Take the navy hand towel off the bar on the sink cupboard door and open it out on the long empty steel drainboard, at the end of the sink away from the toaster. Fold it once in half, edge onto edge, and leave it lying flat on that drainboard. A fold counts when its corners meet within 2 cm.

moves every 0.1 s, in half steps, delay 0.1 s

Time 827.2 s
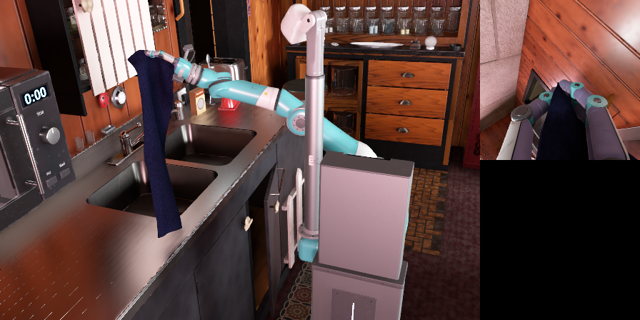C526 R429582595413451492461557572000t500495622i510505624m490506624e534637590

R486494492534516503500
R486494492534516503500
R486492492534516503500
R486492494534516503500
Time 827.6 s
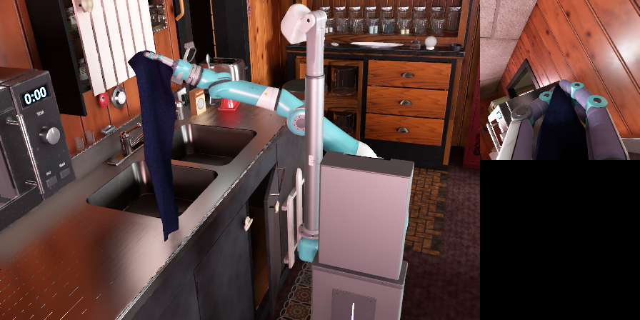C526 R429582593413451490470536588000t500495622i510505624m490506624e534636589

R486494494534516503500
R486494492532514503500
R486494492532514503500
R486494494530514503500
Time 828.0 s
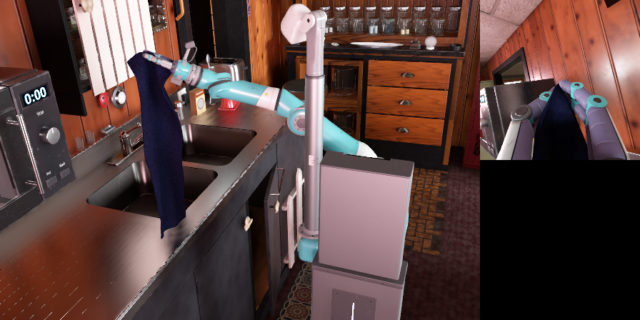C526 R429582590413452488480512597000t500495622i510505624m490506624e534636588

R486494494528512503500
R486492496522510503500
R486492498518508500500
R486494498514506500500
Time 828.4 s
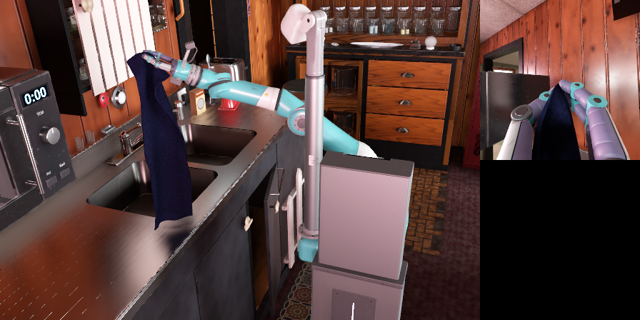C526 R429582588413452487488495599000t500495622i510505624m490506624e534636588

R486494500510504500500
hold
hold
hold
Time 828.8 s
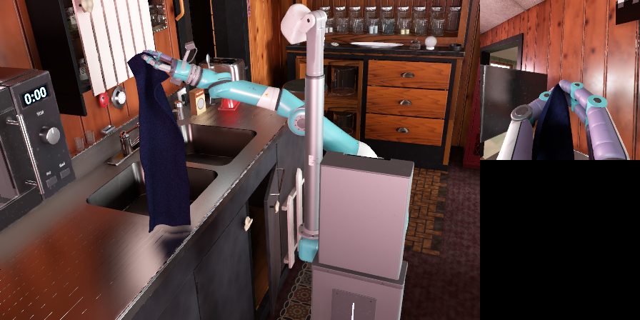C526 R429582588413453487490491599000t500495622i510505624m490506624e534636587

hold
hold
R488494506
hold
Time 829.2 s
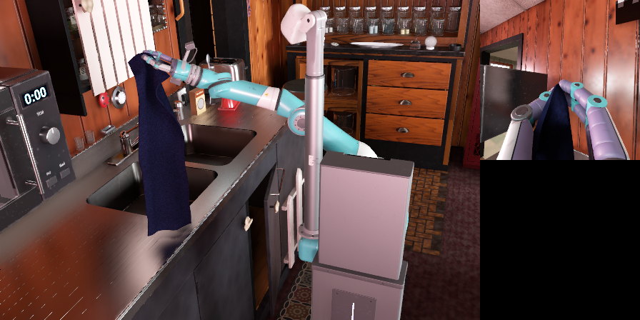C526 R429582588413453486490491599000t500495622i510505624m490506624e535636587

hold
hold
hold
hold
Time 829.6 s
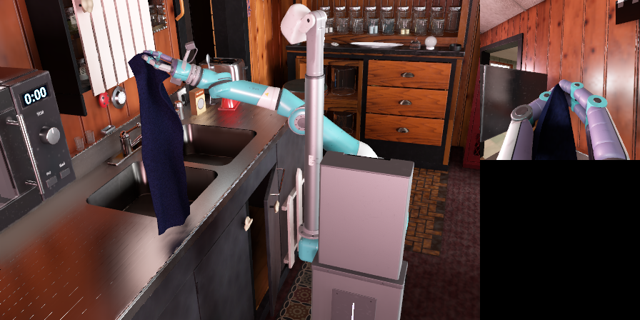C526 R429582588413453487490491599000t500495622i510505624m490506624e535635587

hold
hold
hold
hold
